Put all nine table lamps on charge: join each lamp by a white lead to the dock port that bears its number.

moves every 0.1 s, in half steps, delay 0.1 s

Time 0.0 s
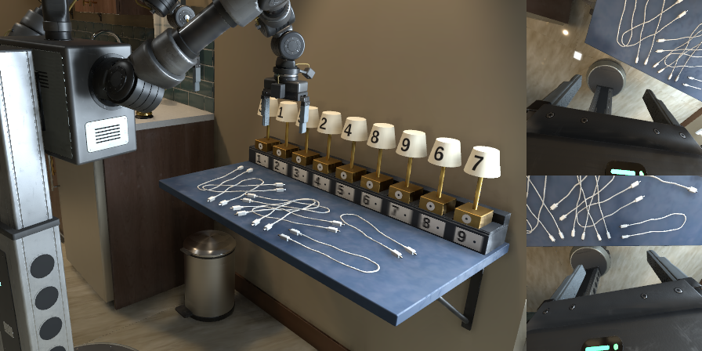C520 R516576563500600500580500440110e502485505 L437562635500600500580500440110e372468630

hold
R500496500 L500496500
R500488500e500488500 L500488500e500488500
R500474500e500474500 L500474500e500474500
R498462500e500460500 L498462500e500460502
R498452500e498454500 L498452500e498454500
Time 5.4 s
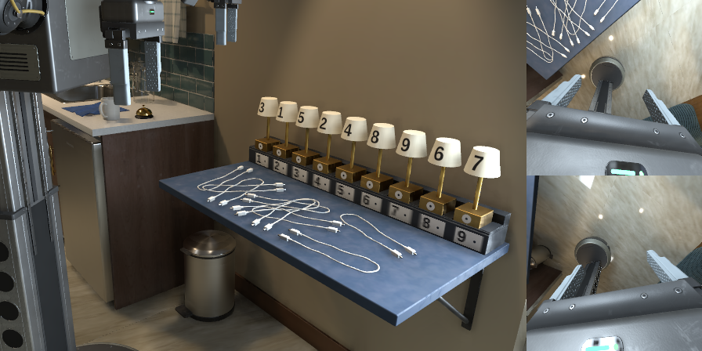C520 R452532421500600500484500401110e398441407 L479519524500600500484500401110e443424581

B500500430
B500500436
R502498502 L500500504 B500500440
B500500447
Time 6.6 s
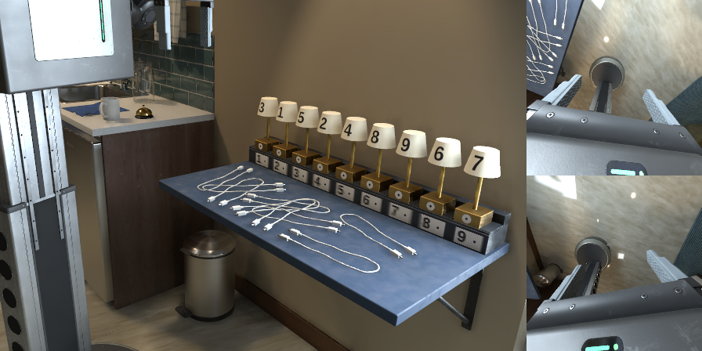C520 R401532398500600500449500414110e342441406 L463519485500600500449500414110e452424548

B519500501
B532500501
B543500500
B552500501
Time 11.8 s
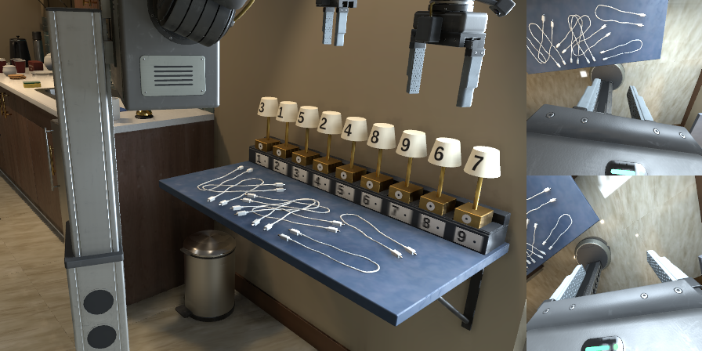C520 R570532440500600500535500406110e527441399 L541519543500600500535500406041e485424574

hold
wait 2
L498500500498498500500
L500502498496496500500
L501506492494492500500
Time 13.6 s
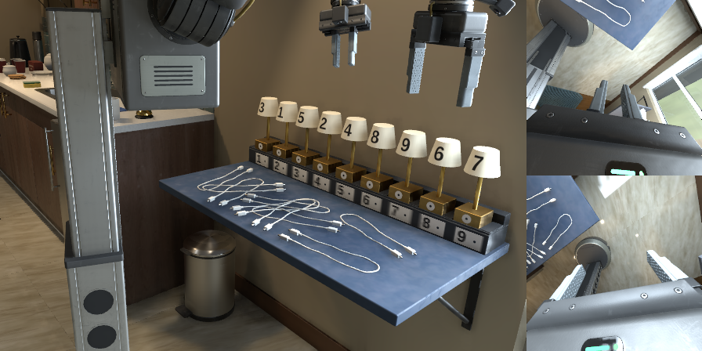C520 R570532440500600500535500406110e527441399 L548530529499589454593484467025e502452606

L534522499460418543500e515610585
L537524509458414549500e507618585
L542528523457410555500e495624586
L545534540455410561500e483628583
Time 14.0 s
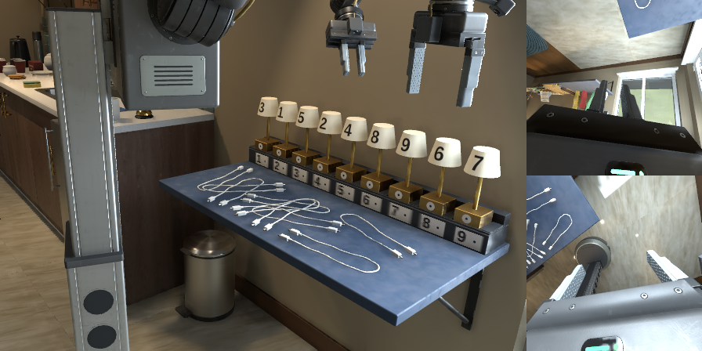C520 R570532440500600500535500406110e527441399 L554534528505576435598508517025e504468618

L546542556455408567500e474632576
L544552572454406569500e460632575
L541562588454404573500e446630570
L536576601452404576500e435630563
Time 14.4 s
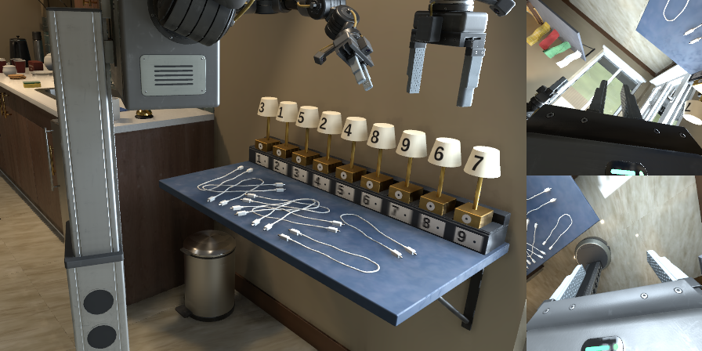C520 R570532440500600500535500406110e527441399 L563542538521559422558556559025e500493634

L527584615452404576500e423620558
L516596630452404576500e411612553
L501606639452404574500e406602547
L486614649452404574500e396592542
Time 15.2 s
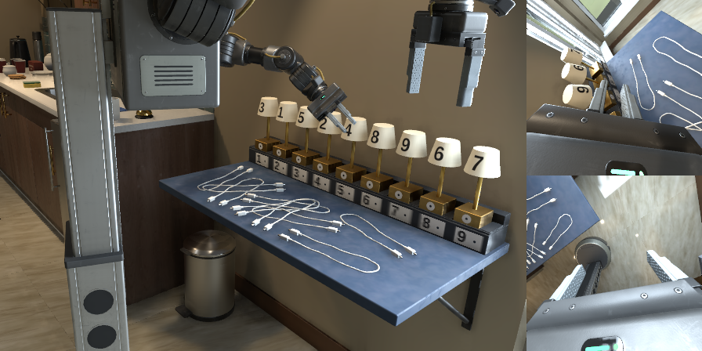C520 R570532440500600500535500406110e527441399 L564582591561557444427567488025e464534653

L412608651466410553500e394530518
L404596645468414548500e401518514
L397584636473418542500e407508513
L393576630477420536500e413502511
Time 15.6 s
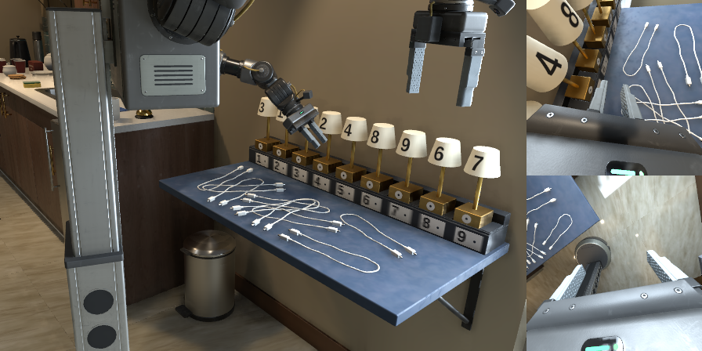C520 R570532440500600500535500406110e527441399 L548603620564569467434529431025e444540656

L394564620481424533500e419496510
L397552608484430527500e429490506
L402540598488438523500e437482507
L409532589492444519500e445482506
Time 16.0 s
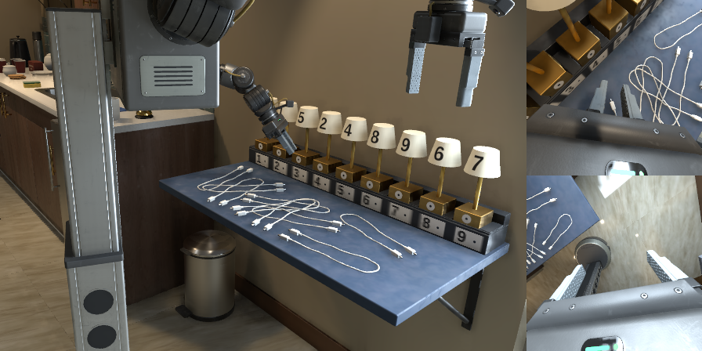C520 R570532440500600500535500406110e527441399 L525617647558581491479504402025e424538659

L418524578495450516500e454484504
L429518564495456512500e462486503
L437512555497462510500e468482503
L450508542499470508500e478488502
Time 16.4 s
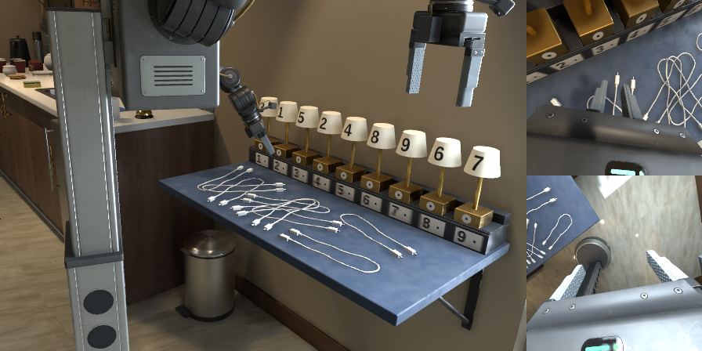C520 R570532440500600500535500406110e527441399 L510621661550586505509500400025e418536659

L461504533500478506500
L474504522500486504500
L487500513500492502500
hold
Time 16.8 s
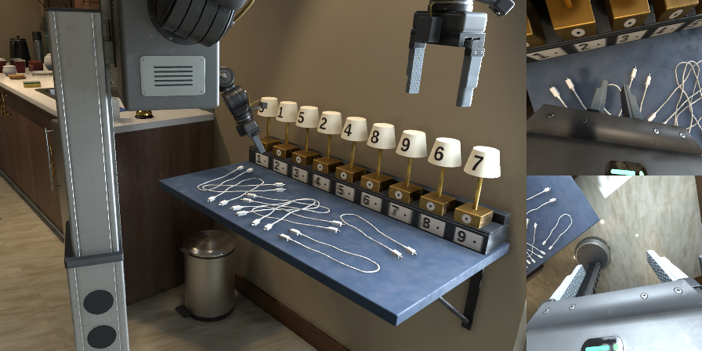C520 R569532440500600500535500406110e527441399 L502622668545588512526500403025e414534660

hold
hold
L493508509500492500500
L486516519500482500500
L479522530500472500500
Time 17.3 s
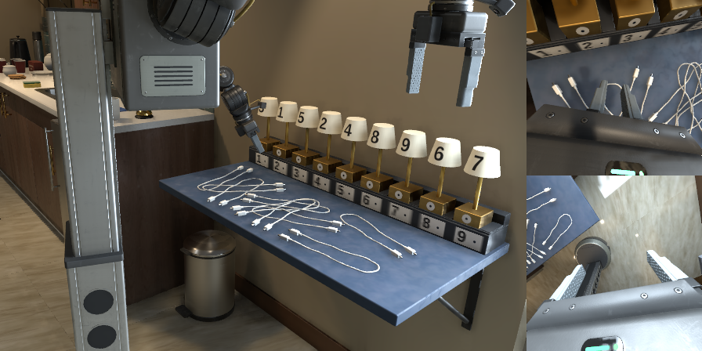C520 R570532440500600500535500406110e527441399 L501623670544589514530500405025e413534660

L477524536500466500500
L475528538500464502500
L475530540500462502500
L475530540500462500500
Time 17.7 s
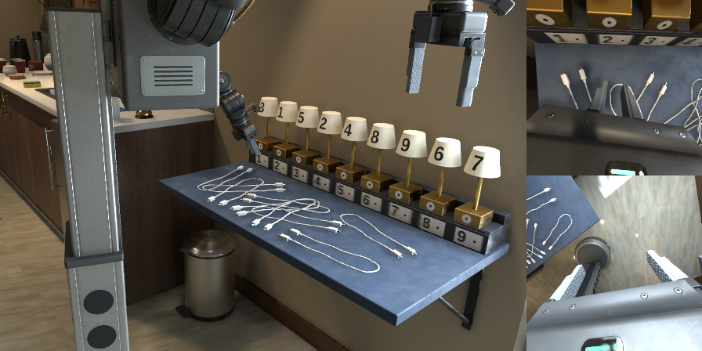C520 R569532440500600500535500406110e527441399 L497628676540589522548500412025e413536659

L473532540500460500500
L473532540500462500500
L477530538500464500500
L483532535500472500500
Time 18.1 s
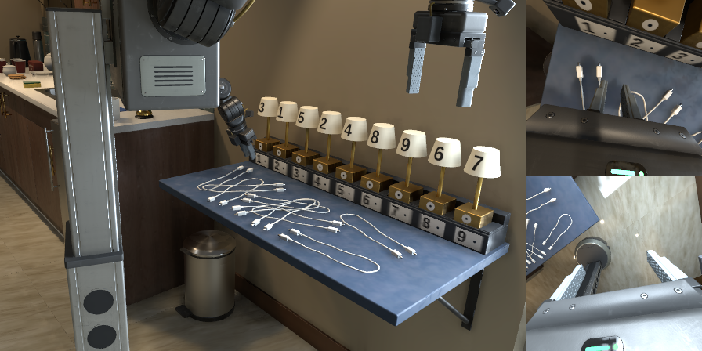C520 R570532440500600500535500406110e527441399 L491635685532589532572499430025e414541657

L490534529500478502500
L497524518
hold
L500500500502500500500
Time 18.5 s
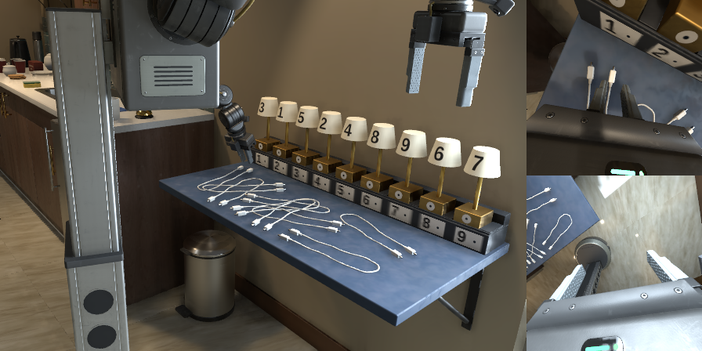C520 R570532440500600500535500406110e527441399 L489640690527589536580500440025e417545655

hold
hold
L509532517500502500500
L518562532500504500500
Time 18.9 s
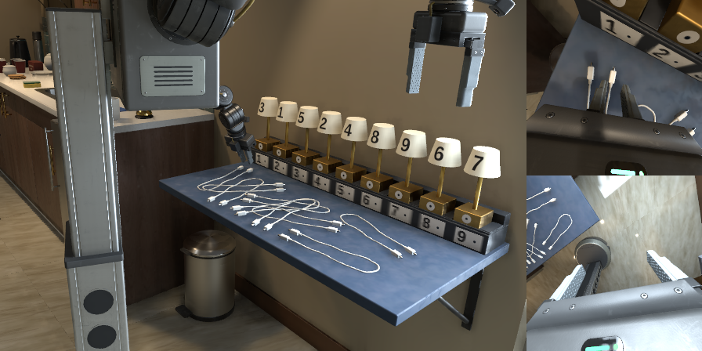C520 R569532440500600500535500406110e527441399 L489640689527589536580500440025e416545655

L518562528
L513532515
L504510504
hold
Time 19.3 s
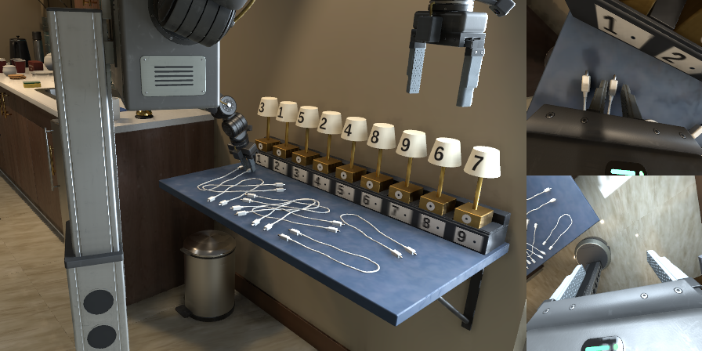C520 R570532440500600500535500406110e527441399 L492650694528589536579500439025e423552651

hold
L500500500500500500475
hold
hold
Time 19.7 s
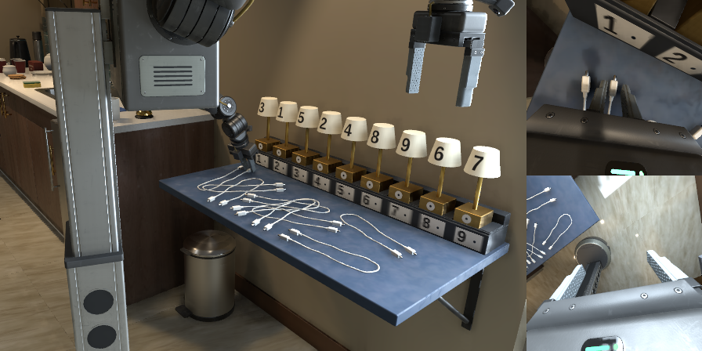C520 R569532440500600500535500406110e527441399 L492650694528589536579500439025e424552651

hold
hold
hold
L502488500500502500500
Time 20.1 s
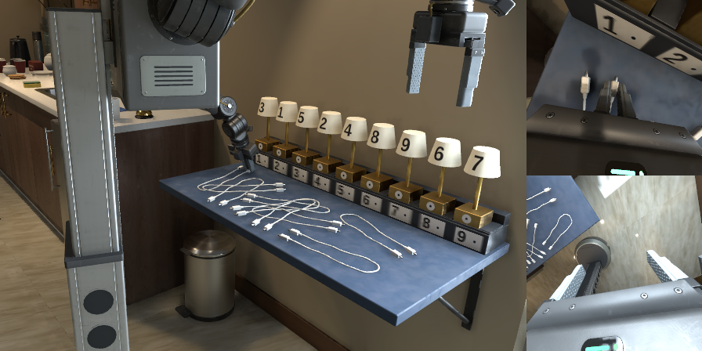C520 R570532440500600500535500406110e527441399 L492650694528589536579500439012e424552651

L504466502500506500500
L513456509500514500500
L525466518500524500500
L536488523500528500500
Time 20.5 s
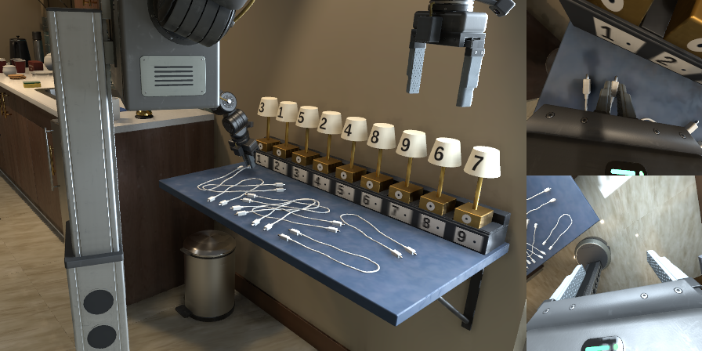C520 R570532440500600500535500406110e527441399 L493645695529589535576500435012e422549653

L540506527500524500500
L532512523500514500500
L517508513500506500500
hold
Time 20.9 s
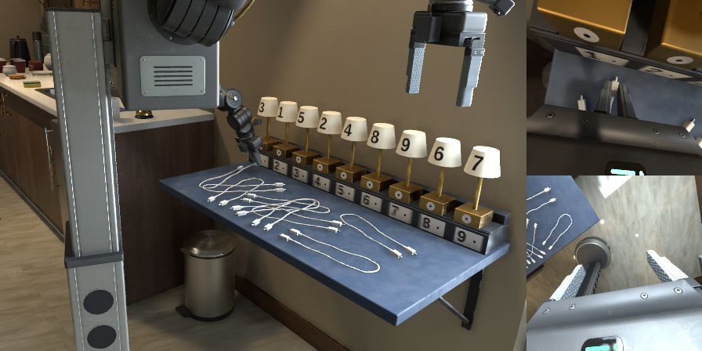C520 R570532440500600500535500406110e526441399 L500645700534589530565500424012e430550653

hold
hold
hold
hold
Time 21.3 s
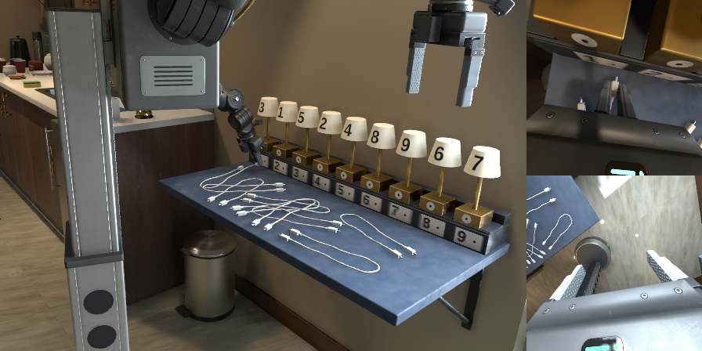C520 R569532440500600500535500406110e527441399 L501645700534589529565500424012e431550653

L503498510
L507496519
L510496521
L513498517
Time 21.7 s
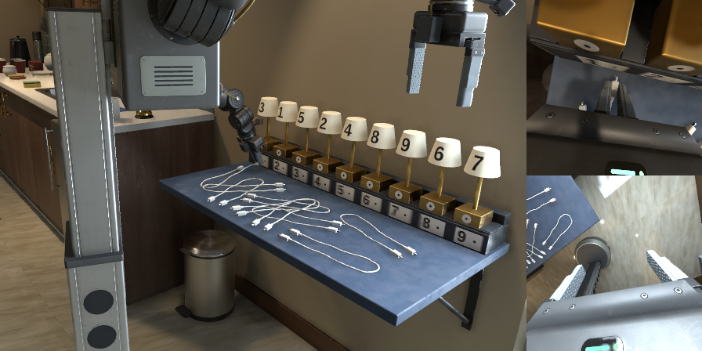C520 R570532440500600500535500406110e527441399 L502645703535589529565500424012e434550653

L515500515
L517500515
L519502516
L523502514
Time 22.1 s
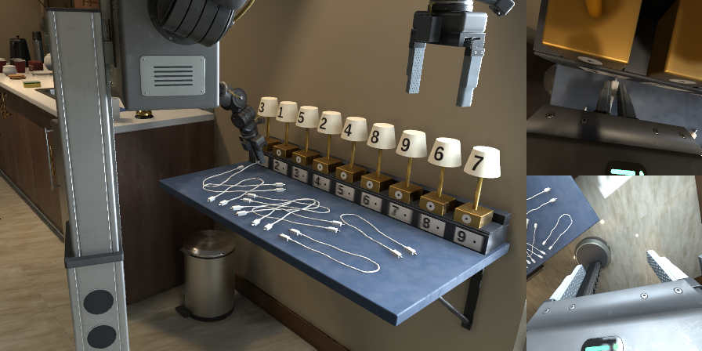C520 R569532440500600500535500406110e527441399 L503645705534590529565500424012e439550652

L521502512
hold
hold
hold
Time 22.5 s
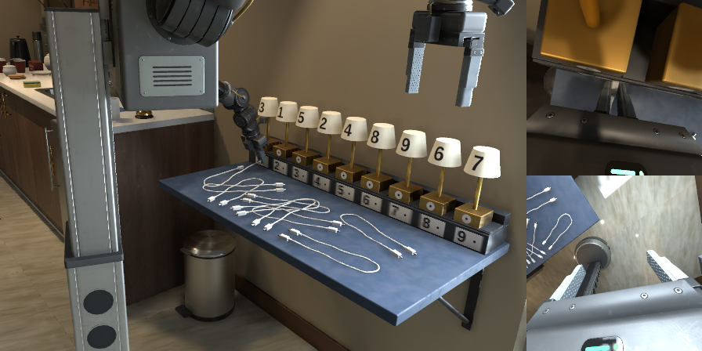C520 R569532440500600500535500406110e527441399 L504645706533590529565501424012e441550651

L506502502
L500500500500500496513
L498500498
hold
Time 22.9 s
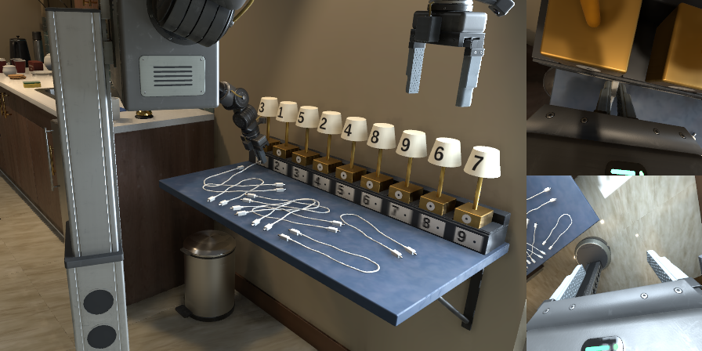C520 R569532440500600500535500406110e527441399 L504645706534589529565500424012e440550652

hold
L494496500
R500500500 L484482495
L473468490500498500500
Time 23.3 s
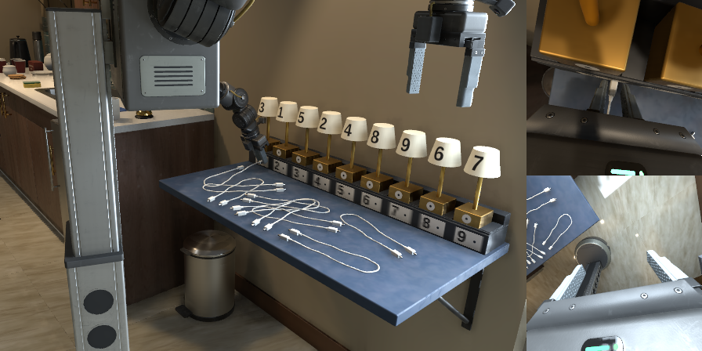C520 R570532440500600500535500406110e526441399 L504644706535589529565500424025e439550652

L451468482500496500500e424466522
L430480476500494500500
L416492473500494500500
R498500498 L418500473
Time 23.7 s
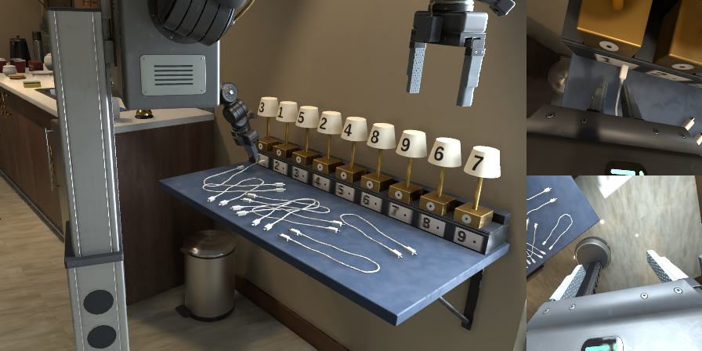C520 R570532440500600500535500406110e527441399 L491639702533589531568500426025e421543656

L428504478500498500500
L443508483500498500500
L467508489
hold
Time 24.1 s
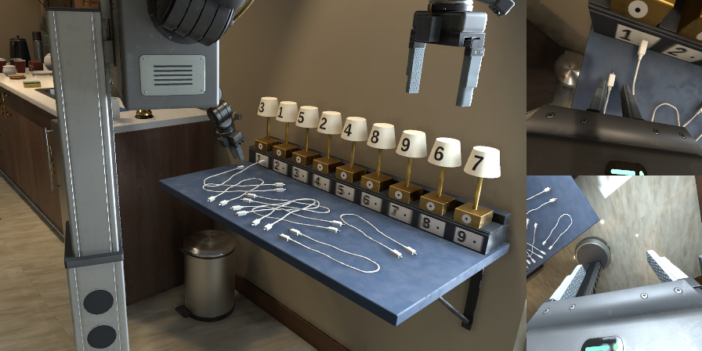C520 R569532440500600500535500406110e527441399 L480640698533589532569501427025e412540657

L500500500
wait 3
L498500500
hold
L498500500
hold
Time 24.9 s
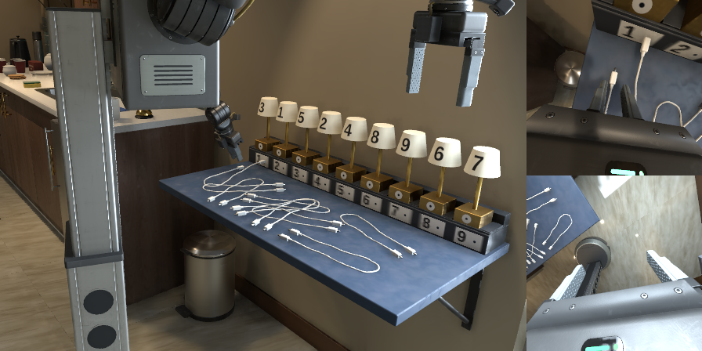C520 R570532440500600500535500406110e527441399 L479640698533589531569500427025e411539657

hold
L511532513500502500500
L522562522500504500500
L522562520
L515532513
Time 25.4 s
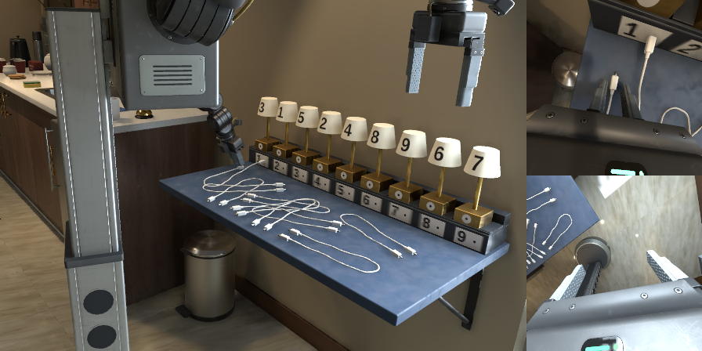C520 R569532440500600500535500406110e527441399 L482648701534589531567500426025e415545655

L506512506
hold
hold
L500498498500500500475
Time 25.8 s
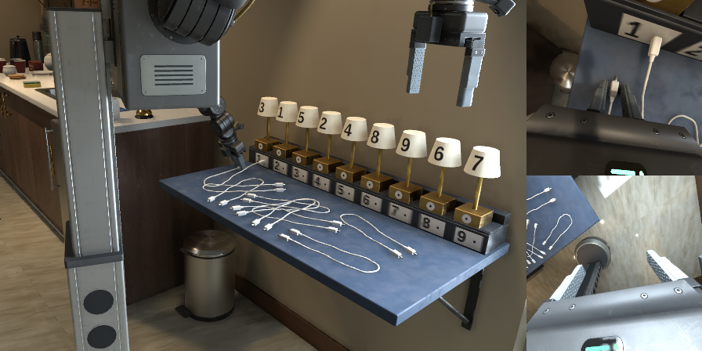C520 R570532440500600500535500406110e527441399 L483650702533589531567500426025e419549653

hold
hold
hold
hold
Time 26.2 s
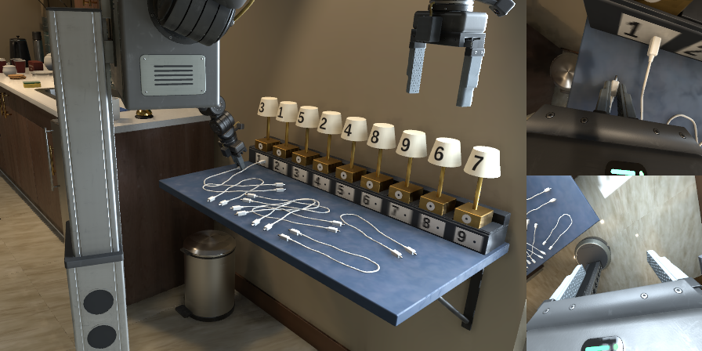C520 R570532440500600500535500406110e527441399 L483650702533589531567500426012e419549653

hold
L500496500
L502476498
L511452493500502500500
